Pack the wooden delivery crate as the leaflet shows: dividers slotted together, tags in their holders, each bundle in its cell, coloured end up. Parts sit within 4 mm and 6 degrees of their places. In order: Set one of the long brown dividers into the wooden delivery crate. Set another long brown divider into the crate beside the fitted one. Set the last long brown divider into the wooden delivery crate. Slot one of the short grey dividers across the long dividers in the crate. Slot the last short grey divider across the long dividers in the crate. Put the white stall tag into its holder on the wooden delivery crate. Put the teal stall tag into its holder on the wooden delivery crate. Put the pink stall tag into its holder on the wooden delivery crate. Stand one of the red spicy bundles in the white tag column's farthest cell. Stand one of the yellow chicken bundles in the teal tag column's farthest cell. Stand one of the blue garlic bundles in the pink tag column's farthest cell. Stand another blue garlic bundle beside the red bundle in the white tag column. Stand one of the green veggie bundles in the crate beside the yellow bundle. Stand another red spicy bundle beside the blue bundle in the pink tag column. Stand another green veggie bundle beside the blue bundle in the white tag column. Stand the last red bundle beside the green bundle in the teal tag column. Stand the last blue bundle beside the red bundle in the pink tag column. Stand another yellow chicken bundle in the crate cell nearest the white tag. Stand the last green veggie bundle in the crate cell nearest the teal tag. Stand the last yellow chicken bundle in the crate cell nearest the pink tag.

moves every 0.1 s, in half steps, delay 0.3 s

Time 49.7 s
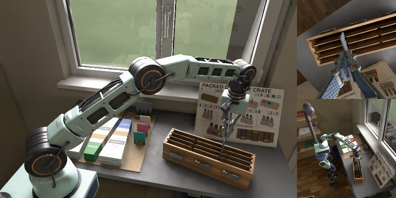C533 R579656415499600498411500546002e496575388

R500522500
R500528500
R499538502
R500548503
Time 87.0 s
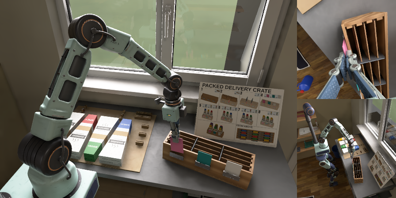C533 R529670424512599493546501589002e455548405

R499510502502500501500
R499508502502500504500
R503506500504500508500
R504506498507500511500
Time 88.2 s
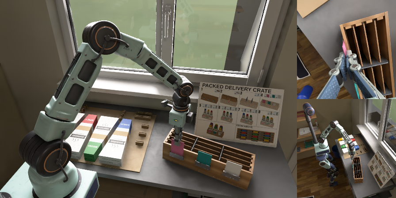C533 R531675423501600499547500589002e464551402

R500510500
hold
hold
hold
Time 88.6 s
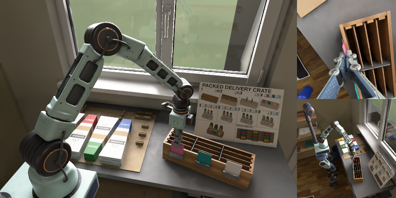C533 R531678423501600499546500589002e465553403

R500500500502500501510
R500500500502500501508
hold
hold
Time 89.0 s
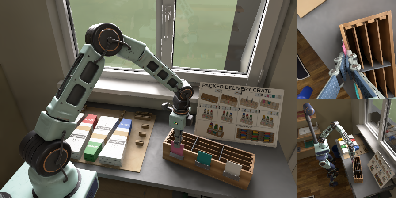C533 R531678423500600499546500589002e466553403

hold
hold
R500472500498500499500
R496446502498502499500
R472432514496510492500
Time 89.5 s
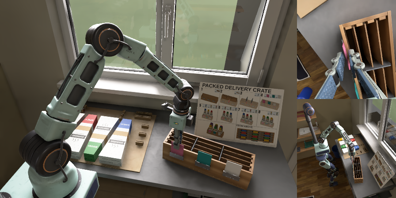C533 R531678423500600500546500589014e466553403

R446440524492518484500
R418460537491522475500
R403484544491524473507
R396500546492526474500
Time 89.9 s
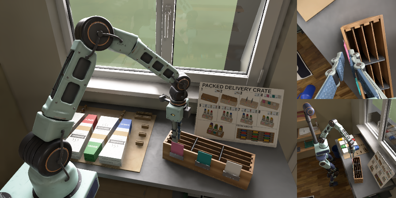C533 R527667425504600498551500586014e459548401

R395506547495528474519
R394506545497528475500e383512530
R392504545497530478519
R390502547499532482500
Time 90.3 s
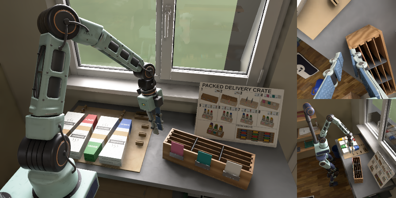C533 R506664435523597490565492575023e436542403

R392500545501534486519
R394500539503536490500
R392498538505536494519
R391498539506536499500
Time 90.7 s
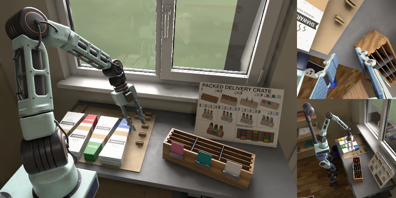C533 R483664445535592483579481558048e411545409

R391498537506536505518
R389502535507536511500
R386504536507538513514
R390508534505536516500
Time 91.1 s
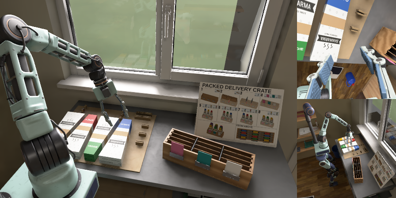C533 R460663454534591477591475534072e395551410

R387516534504534518500
R391524532504534521500
R393534531504534521500
R405548528502530520500
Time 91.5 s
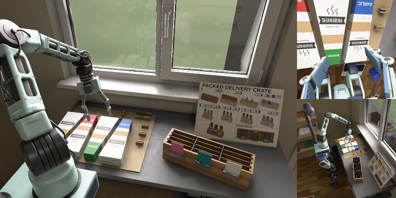C533 R435665462519595474598483508090e389554411

R422560523501526518500
R453560514500518513500
R486550505501508506500
R500528500
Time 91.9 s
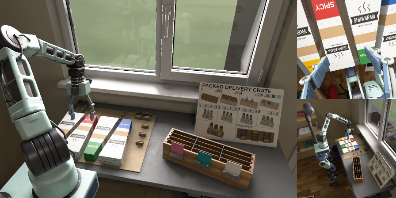C533 R413673468500597474599496484090e386560415

hold
hold
hold
R499518502
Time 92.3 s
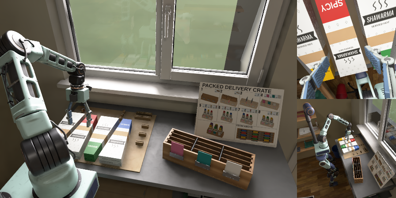C533 R410682469495596474598499478090e386565420

R499538502
R499548502502500501500
R497548500
R500542500
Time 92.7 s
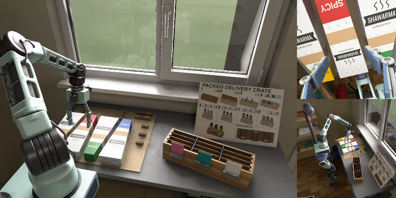C533 R409684469495597474598499478090e386566421

R500534500
R500518500
hold
hold
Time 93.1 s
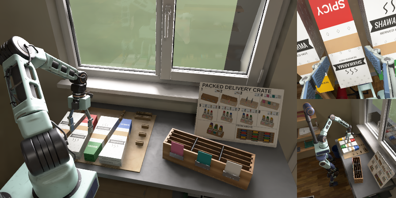C533 R409694470494597475598500478090e385571425

R500500500500500500482
hold
R500500500
hold
hold
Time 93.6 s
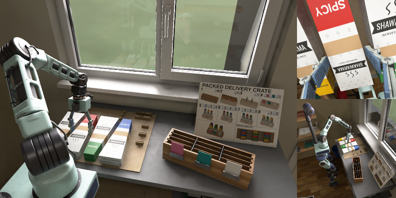C533 R409696470494597475598500479090e385572425

hold
hold
hold
R502472501501500498496
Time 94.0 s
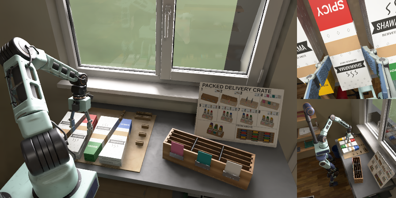C533 R409696470494597475598500479077e385572425

R510444497503500500500
R539428485508500499500
R577428476513500500500
R599436468514502501500
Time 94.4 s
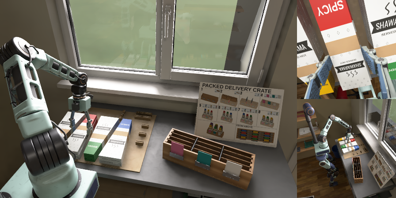C533 R409694470495597475598500478075e385571424

R609450463517502501500
R612458460517500498500
R613460459517502498500
R612462460518504499500
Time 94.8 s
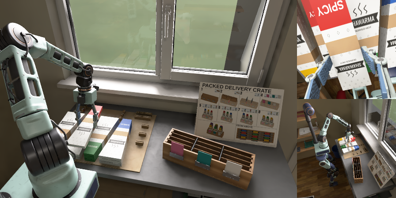C533 R424679465494599485597502478075e392556416

R613464459520504498500
R613464456519504495500
R613464456519504495500
R609464458521504496500
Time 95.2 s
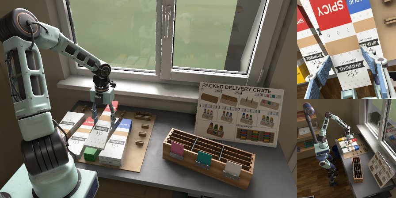C533 R448670456494600499597505477075e406544406

R613464456522504494500
R610464456523506493500
R610464456525508491500
R611464455526508492500
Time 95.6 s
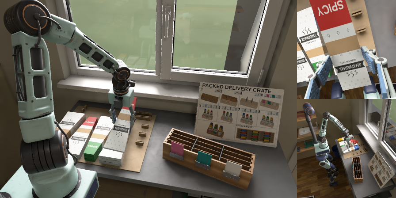C533 R472663446497599515597507475075e420536396

R610466453526506492500
R610466453526506490500
R611464455527508488500
R610466456527508488500
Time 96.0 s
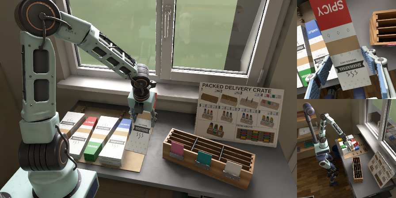C533 R496655435503594534596507472075e432533386

R608468455527508488500
R610468453527510488500
R612468453529510485500e573530514
R612472457529510485500
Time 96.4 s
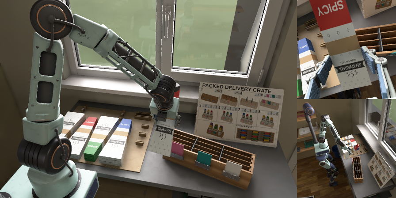C533 R520647425512585552595506468075e442534384

R613474459529510485500
R614478457531510483500
R612482460532510482500
R615486466533510480500
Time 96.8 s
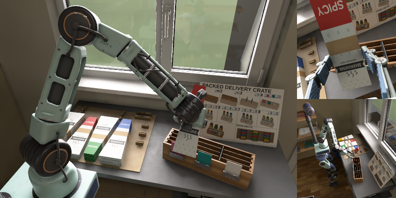C533 R544640415524570567593503463075e458540386

R619494471532510482500
R613510484532510482500
R601524500529508482500e582584480
R569534516520506488500e555568495
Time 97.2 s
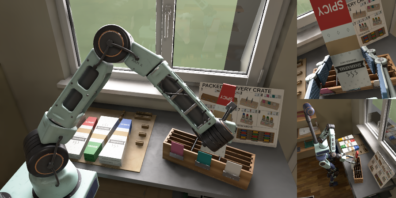C533 R569636406537549579591500458075e479552382

R532532527
R508518522503504500500
hold
hold
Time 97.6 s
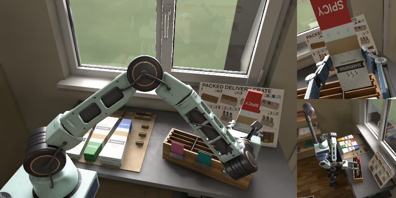C533 R591641404544528585589498454075e497569377

hold
hold
hold
R510504520501498498500
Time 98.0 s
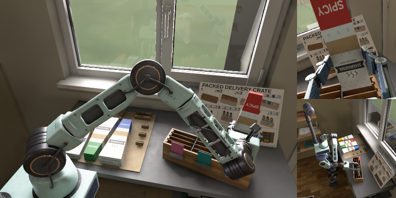C533 R592643407546527585588499453075e497571378

R517512536504498495500
R515526529
R506536512
R503546502
R503554500
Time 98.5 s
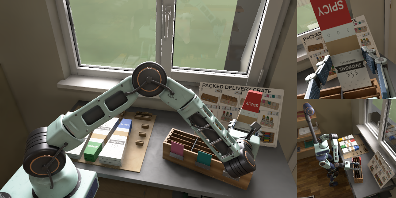C533 R594644411545525586589498454075e499573379

R500570500e522548504
R498584499e525558504
R498582499e523558500
R500566497
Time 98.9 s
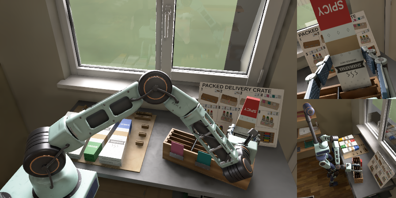C533 R595654413545524586589497454075e502579379

R497548500
R499532502
R500516500
hold
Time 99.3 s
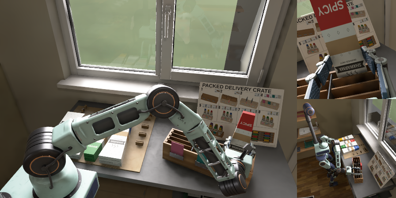C533 R595671412545524586589497454075e507592379

hold
R500500500500500500522
hold
hold
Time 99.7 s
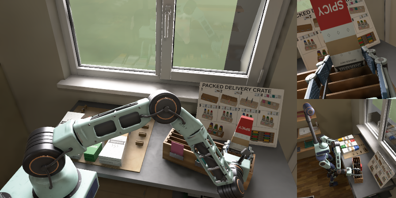C533 R595675413545524586589498454075e508595378

hold
hold
hold
hold
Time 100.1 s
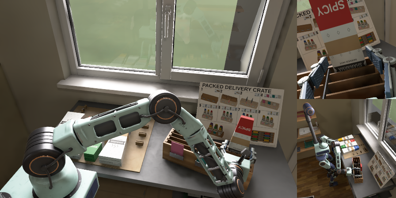C533 R595675413545524586589498454097e508595378

hold
hold
hold
R486492476
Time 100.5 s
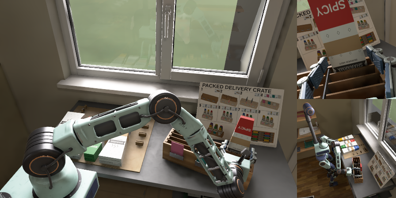C533 R595675413545524586589498454097e508595378

R467484454500496497500
R435472457493486489500
R405466482486476482500e481454515
R390464508484468478500
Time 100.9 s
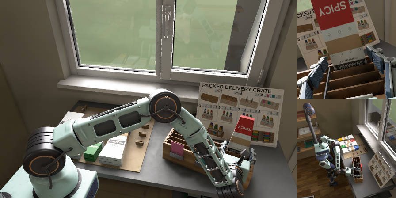C533 R592674409545524586589497454097e508594378

R385468524483464477500
R386472533484462475500
R385474540484460475500e462456542
R388478543484460475500e460460545
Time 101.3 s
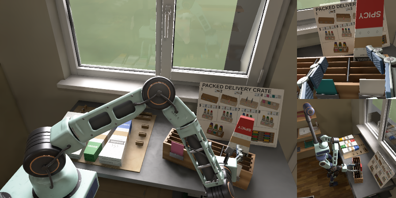C533 R572667407533528590594481471097e504584379

R390482544486460476500e456460544
R387484544486458476500e451458540
R389486545486458476500e447458540
R390488547487458475500e442458539
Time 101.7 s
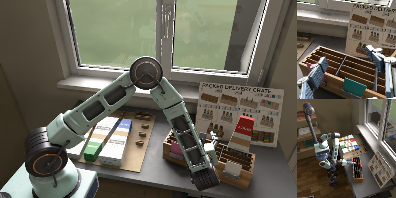C533 R548662415515535593592461500097e496573388

R392490545488456473500e439460536
R392492545488456473500e434458533
R394494545488456473497e430458529
R392498545488454473500e423458524
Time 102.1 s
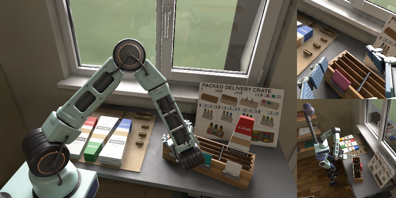C533 R525659425495544590579446530097e484564396

R393498543488456473500e419458516
R393498541491456473500e416458511
R393500541491456473500
R395504540491458473500
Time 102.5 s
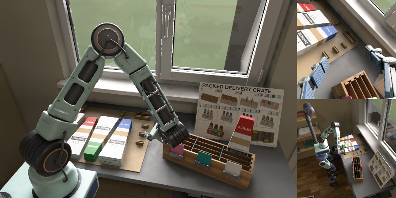C533 R502658435478554581552436557094e469554403

R395504540492458471500
R397504539492458471500
R395504540492458471497e421468471
R398506537495460471500e428472469
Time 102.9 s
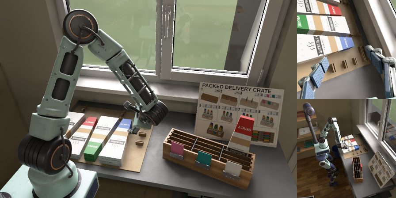C533 R479658444467566568517433573094e450545403

R396506536495460471500
R396508536495460471500
R395510537496460469500
R395510537496462469500
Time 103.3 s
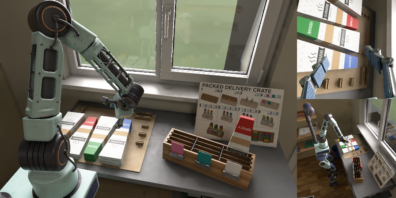C533 R456660453464577553479438575091e433538397

R393510536497462468500
R396512533497464468500
R391514537497464468500e439506501
R392516535497468468500e426514511
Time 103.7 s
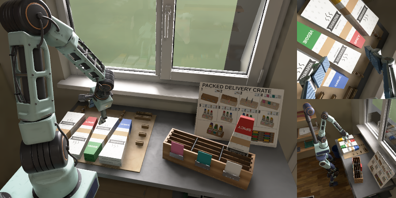C533 R433662462470587540444450566091e422534390

R389518535497466468500e413522514
R393524533497466468500e401532514
R397532531497468468500e388546514
R407544529499470469500
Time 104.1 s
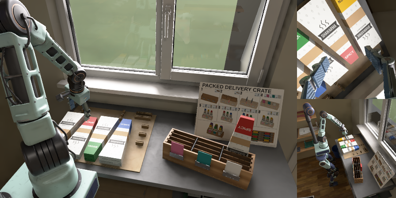C533 R410665470484594530418470549091e408535390

R419556523499472469500
R452560513498482480500
R482552504499490492500
R502528501
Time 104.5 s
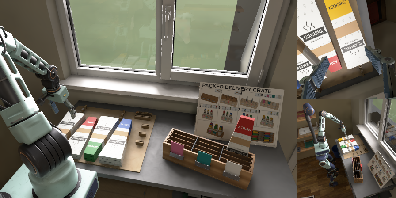C533 R389673477501597526404494528091e385545393

hold
hold
hold
R500520500
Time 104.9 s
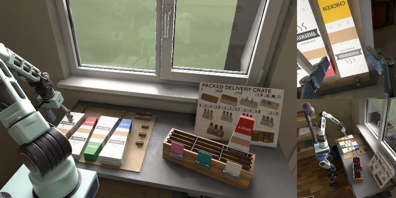C533 R384682478507597525402501521091e374554397

R499538502
R500548503
R500548503
R500542500
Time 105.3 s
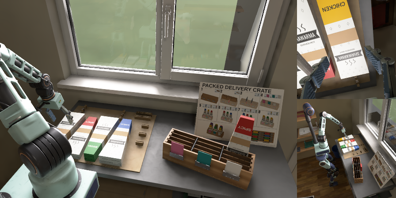C533 R384685478506597525402501521091e375554398

R500532500
R500518500
hold
hold
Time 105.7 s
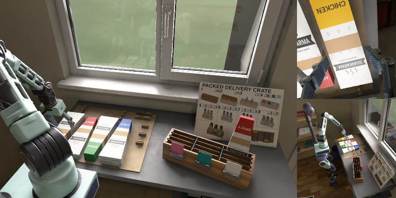C533 R384695479506597525402501521091e374559404

R498500499500500500481
hold
R500500500
hold
hold
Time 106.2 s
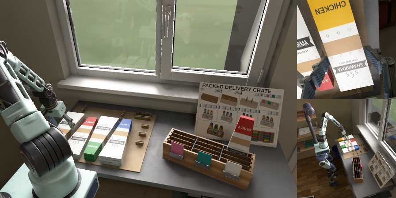C533 R384696479506597525402501521089e374560406

hold
hold
hold
R501474498500502503500
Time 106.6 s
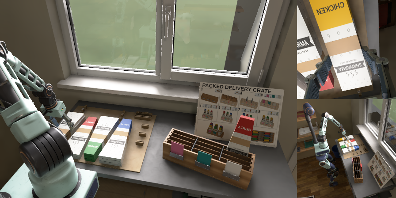C533 R384696479506596525402501521076e374560406

R507444498501506506496
R532426495505516516500e554442473
R561426487505528526500
R583432481504534534500
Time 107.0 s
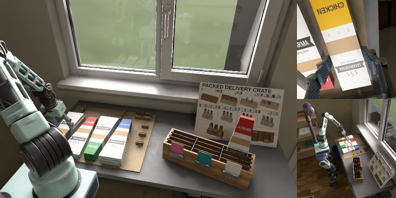C533 R384694478506597525402500522075e374559405

R594442477505534536500
R599450473505534536500
R599454473503534535500
R598458472503534532500e574476466
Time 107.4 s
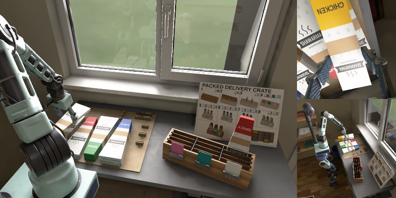C533 R395679475494596529409482539074e393545399

R599460470504536531500e556482467
R600462469504538531500
R600462469504538531500
R597464469504536531500
